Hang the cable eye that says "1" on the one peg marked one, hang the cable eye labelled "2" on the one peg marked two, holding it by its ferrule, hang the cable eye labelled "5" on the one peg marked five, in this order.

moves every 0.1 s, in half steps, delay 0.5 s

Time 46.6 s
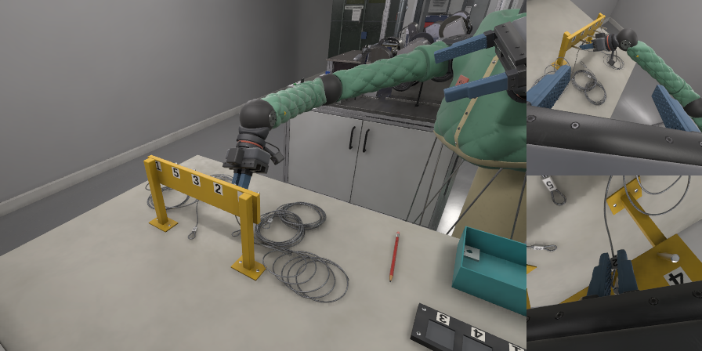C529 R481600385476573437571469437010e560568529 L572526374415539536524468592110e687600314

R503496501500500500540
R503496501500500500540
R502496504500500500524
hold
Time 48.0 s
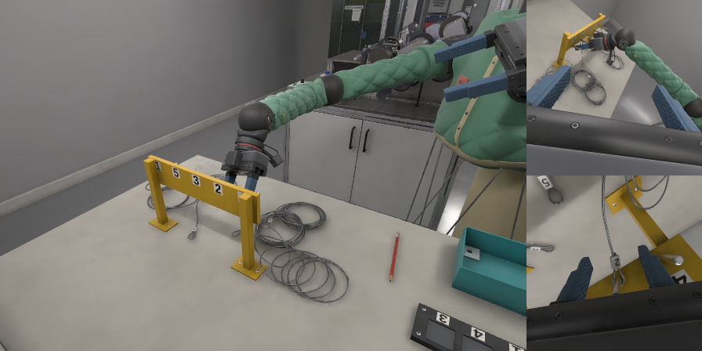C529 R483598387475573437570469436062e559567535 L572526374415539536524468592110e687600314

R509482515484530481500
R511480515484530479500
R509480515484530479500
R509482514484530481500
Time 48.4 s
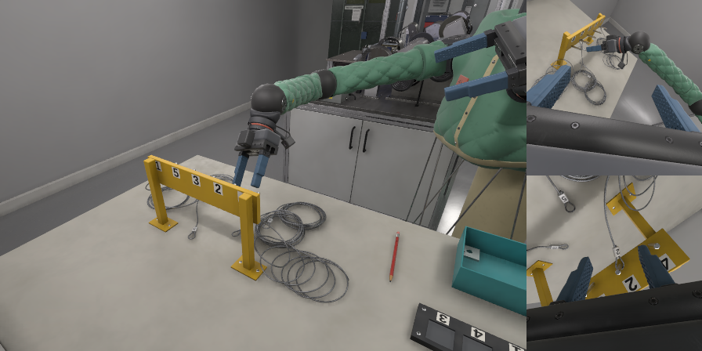C529 R489590395473571435561461431062e557568546 L572526374415539536524468592110e688600314

R508486512483530482500
R510486511482528480500
R508486512482528480500 L500500504500498500460
R507486510484528479500 L490514516496494500460
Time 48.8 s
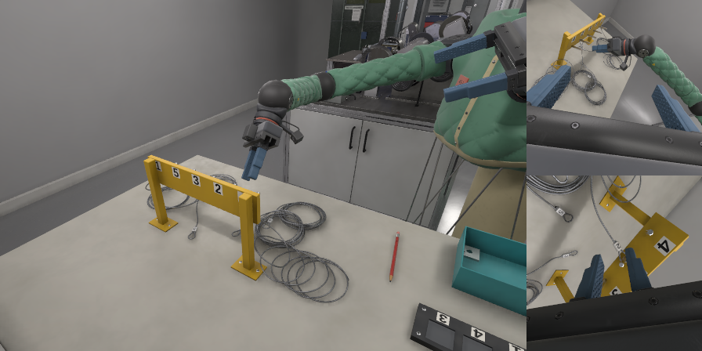C529 R490587398468568434538445425030e558571550 L572526374415539536524468592110e688600314

R505488511484528479500 L478532528493488499460
R505488511484528479500e508530490 L470542536492484497460
R507490510482530480500e510536489 L469546537492482497466
R506492508482530480500 L469544532490484498500
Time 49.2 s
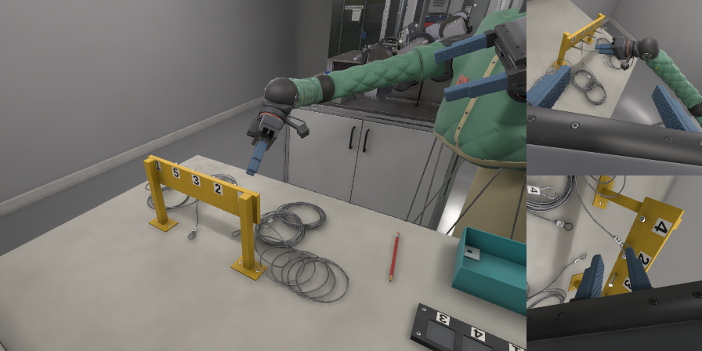C529 R491585400464565433513433427030e558575553 L572526374415539536524468592110e688600314

R506492508482528480500 L466546531490484498500
R503494507482526480500 L467544529489484496500
R503496507481528478500 L466546531488486492500
R505496506482528480500 L471544533486496493500
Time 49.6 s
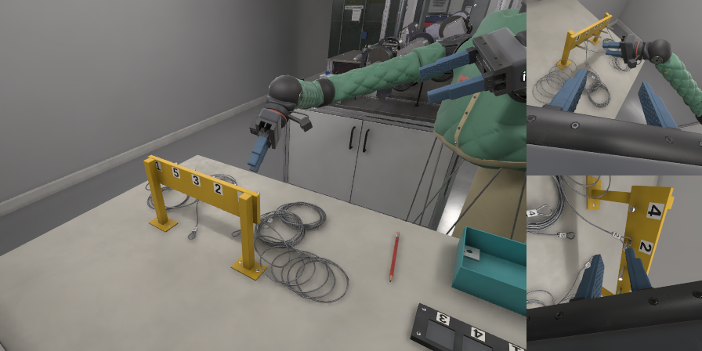C529 R492583402461563433488425435030e560580553 L567533379413542527515472595057e688595312

R505498506482528480500 L478546539485504492500
R504498505482526480500 L485546540488510492500
R503500505481526478500 L488544541490514493500
R503502505481528478500 L488544541494518496500
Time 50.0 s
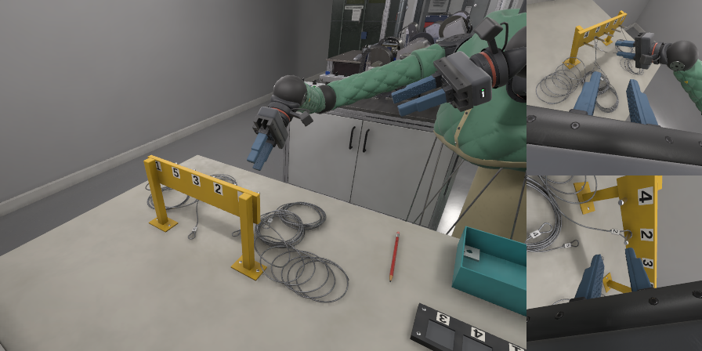C529 R493583404456561434465421450030e561586553 L559544385412545513504479598036e687582307

R502502504482526480500 L487540539495518498500
R502504504485522483500 L488534532497516497500
R502502504487518486500 L492526526497514497500e493446494
R502502504488516488500e515528475 L495524522497512499500e488480499
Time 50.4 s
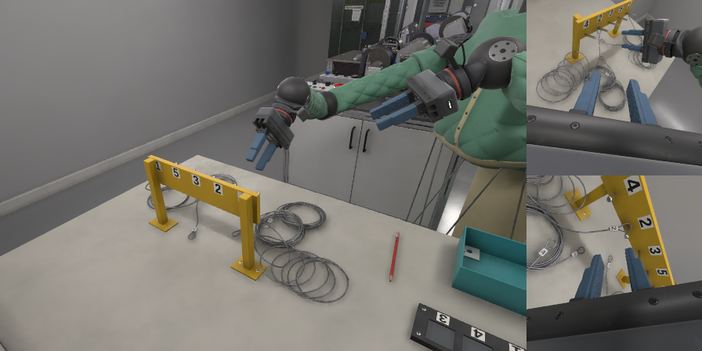C529 R493583404453559435444423470030e564592551 L554554393415551511506488599036e685566303

R501504502487518486500 L493528523497514499500e482522504
R501508502483522482500 L490536527497516497500
R501510502482526480500 L487542530495518498500
R499514503479528479500 L486544531496520500500
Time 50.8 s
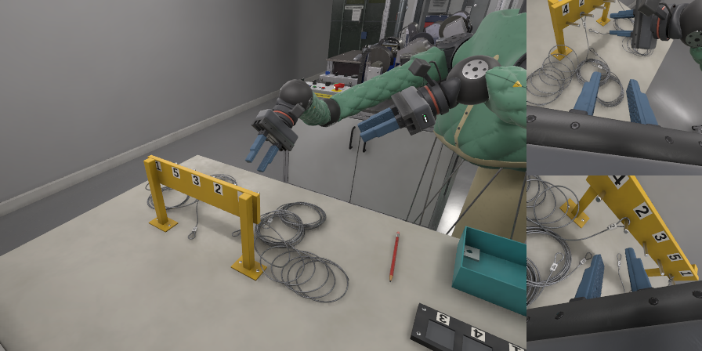C529 R493584405450559436430429490030e566598548 L551562400418554519517491598036e683554302

R500512500479528479500 L486542531496520500500
R501514502479526479500 L487540530497520499500
R499514503480526481500 L487540528497520499500
R498518501480526481500 L487540524496518500500
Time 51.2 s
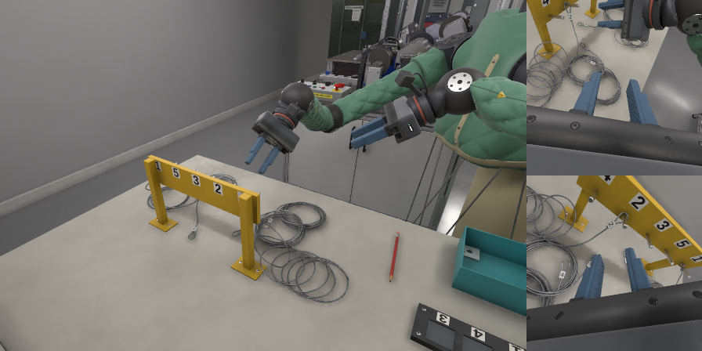C529 R493586405448558437422438507030e570605545 L549569404421556526527493596036e679562303

R497518499479526479500e517522475 L489542525496520500500
R497522499479526479500e508510488 L491542524497520499500
R496520500479526479500e498498496 L490540522497520499500
R497520499479526479500e498496496 L490538520496518500500
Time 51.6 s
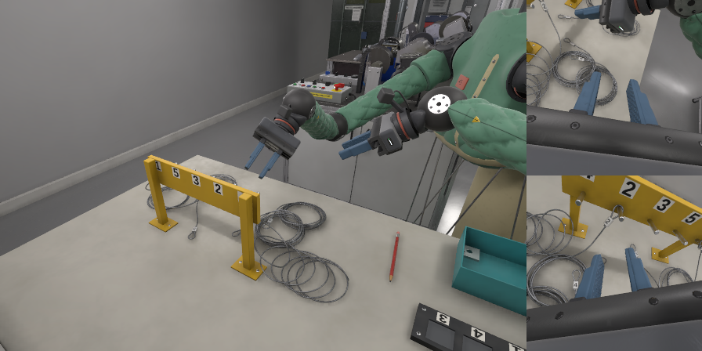C529 R492589405445557439417451528030e574611541 L546578410425557534539495592036e675570305

R497520499480524481500e506506489 L491536519496518500500
R497520499482522484500e508506488 L493534519497516499500e484516508
R497520497484520485500e499498494 L496528515498514501500e483474497
R497514499489514490500e497494497 L498520514498510501500e482450491
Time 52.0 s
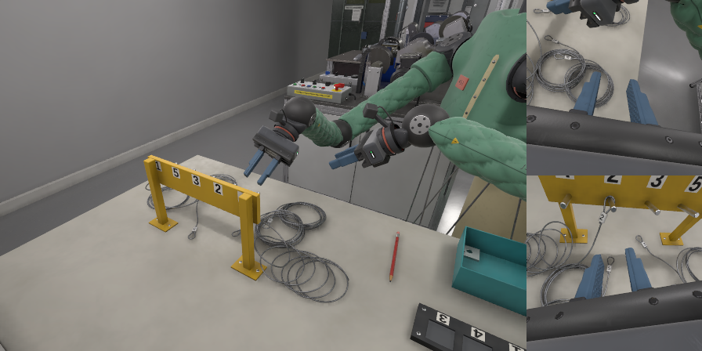C529 R491594405443557441418469549030e577616538 L543587414431558543551497586036e672577307

R498512501 L498512510498506501500e482450491
R500508500497502499500 L499506507500504500500e488460492
R499510498497502499500 L501508502500504500500e489466496
R501508497497504497500 L502508504e488468497
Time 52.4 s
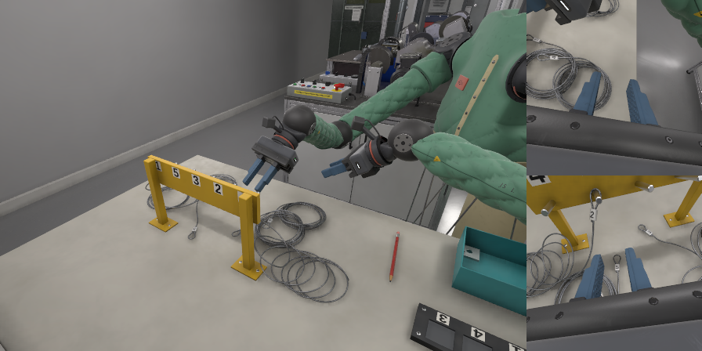C529 R490600404441557443427490567030e578617538 L540596418438559551563499578036e668580308

R499510498 L501508506499504498500e483466497
R500510500497502499500 L500506509e479466499
R498510501497502497500e497494495 L499508507498504501500e481466498
R499510498e492490497 L501510502e486466498
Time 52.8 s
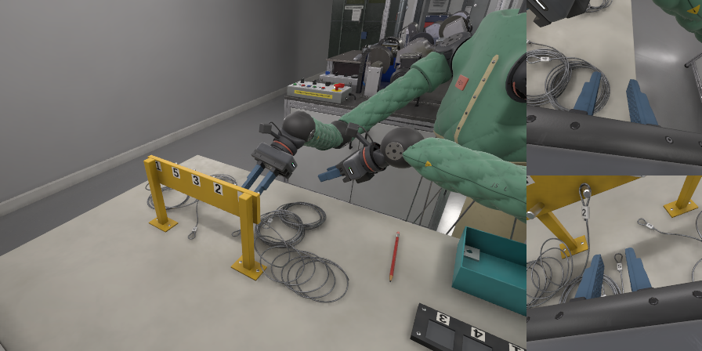C529 R489603403440557444430496571030e578617538 L539600420440559553566500575036e666569306

R496518495499502498500e487482500 L498522501e485484500
R492536493e494490496 L494536507
R491532495e500496491 L496532511
Re502500490 L499514507
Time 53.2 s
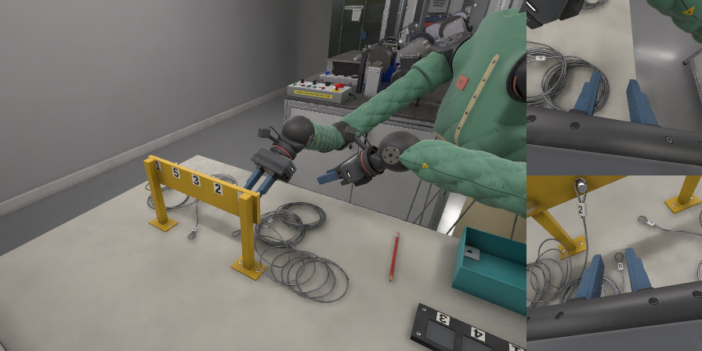C529 R489606403440557444431499573030e579618537 L539602421441560554568500573036e663561306

R503498501
hold
hold
R503496501
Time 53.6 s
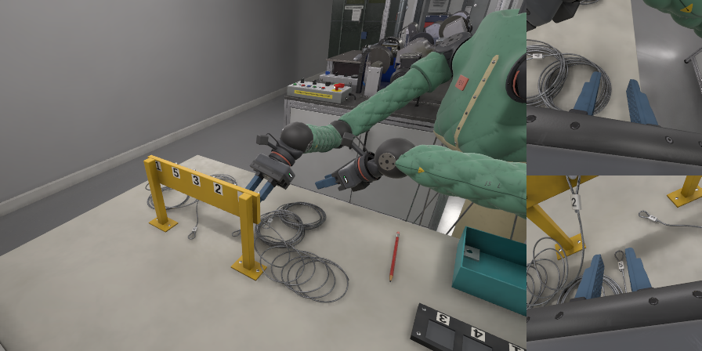C529 R487612401440557444432500574030e578617538 L538608421442560555569500573036e661560306

L502496504
L504494505
R503496501
hold
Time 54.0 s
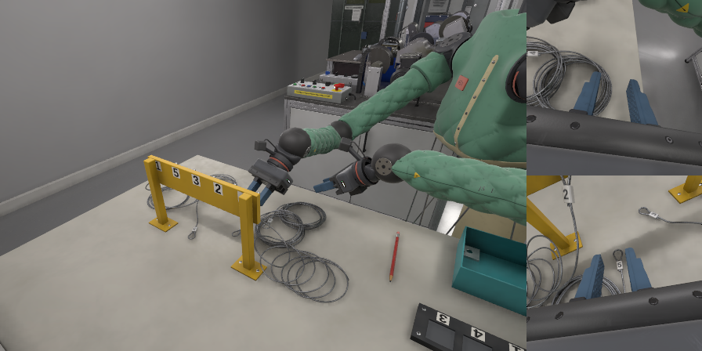C529 R487613401440557444432500573030e578617538 L538609422442560555569500573036e661560306

hold
L501496502
R501496502498500501494 L499502503500500500497
L493522508
R499504498500500500500 L487542510
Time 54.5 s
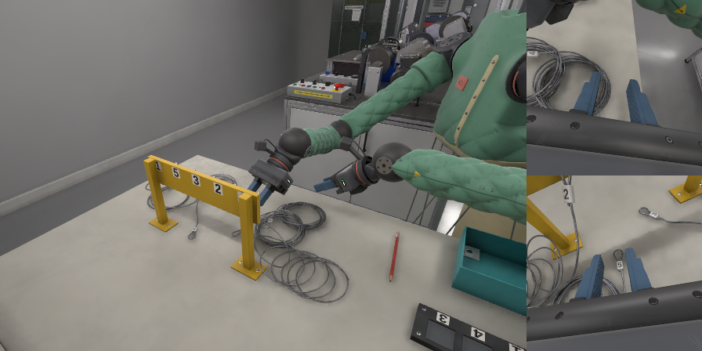C529 R487613401440557444432500573030e578617538 L538608422442560555568500573036e661560306

R490522492503500497500 L487550510
R483540486506500495500 L490550507
R486548489505500496500 L494546505500500500500
R492546493503500497500 L495540504
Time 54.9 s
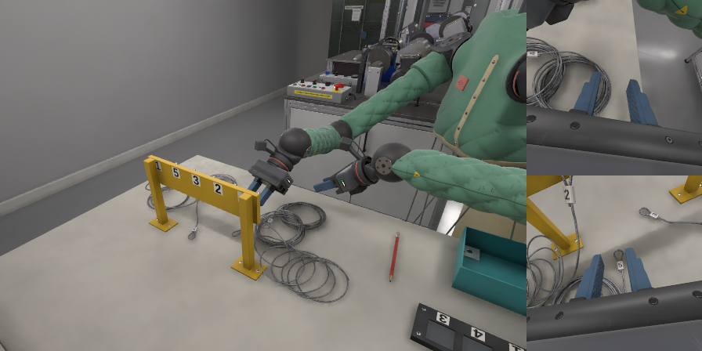C529 R487613401440557444432500573024e578617538 L537610422442560555569500573033e660561306

R498536501 L500528504
R501522502 L503518503
L503508503
hold
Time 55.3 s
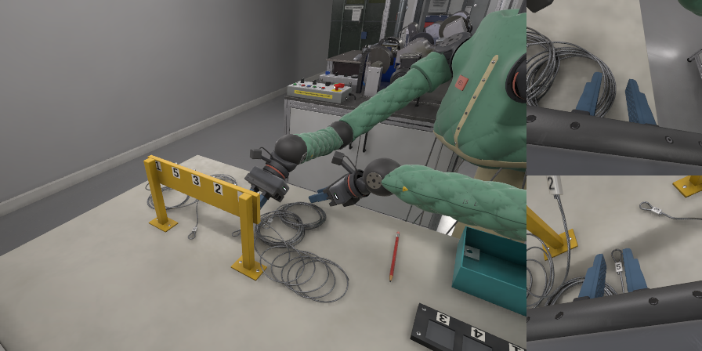C529 R484620398441560446432500573024e578616535 L534621423442560555569500573033e657566308

R503496501
R503498501500500500476 L503498501500500500467
hold
hold
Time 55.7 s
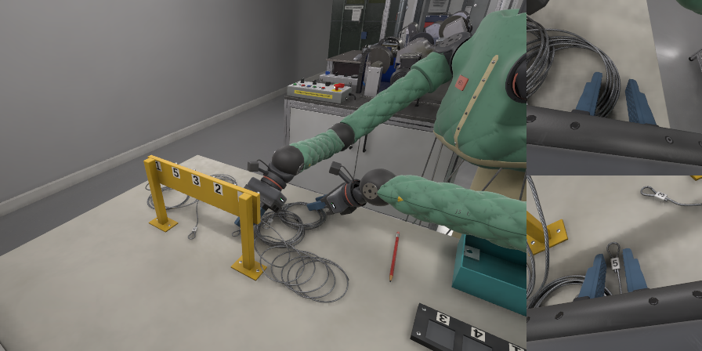C529 R483626398442561446432500573024e579618534 L534626424442560555569500573033e656568308

hold
hold
hold
hold
hold
